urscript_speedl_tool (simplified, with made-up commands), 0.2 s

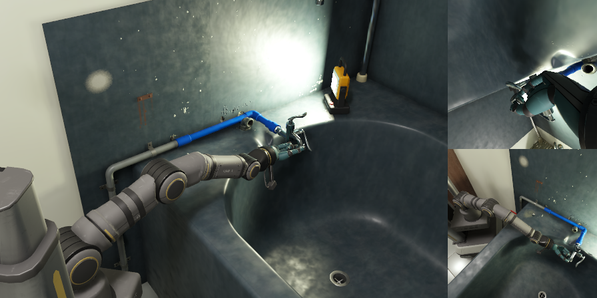R 236 871 1221, 97 -14 21, -14 39 91, 11, tips 13 23 105, 13 57 105, 5 36 62. Camera 1442, 0 58 81, 100 0 0

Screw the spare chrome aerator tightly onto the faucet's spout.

speedl(in_tool([0.001, -0.002, 0.000, -0.20, -0.01, 0.01]), a=5)
rq_move(223)
set_thumb([0.000, -0.010, -0.002])
set_index([0.000, -0.010, 0.000])
set_middle([0.000, 0.000, 0.000])
